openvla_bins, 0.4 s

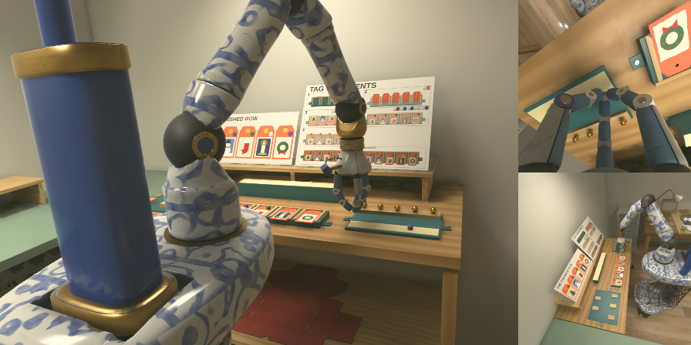R 246 86 984, 9 97 23, -5 -23 97, 9, tips 0 -12 146, 10 6 146, -11 6 146. Base. Camera 1248, -9 -97 -24

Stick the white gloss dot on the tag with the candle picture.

66 125 167 128 128 128 0 128 128 128 128 128 128 128 128 128 128 128 128
